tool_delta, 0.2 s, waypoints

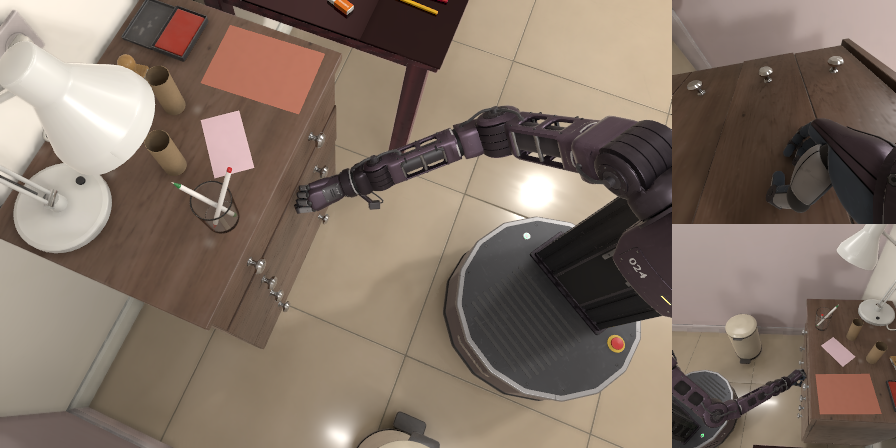R -82 1102 418, -65 71 27, -66 -35 -66, 12, tips 15 22 91, 15 57 92, 5 36 62, -8 34 55, -18 33 50. Camera 1657, 0 95 31, 100 0 0

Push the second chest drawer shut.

R498502504500501500501t500499500i500501500m500500500r500500500l500500500
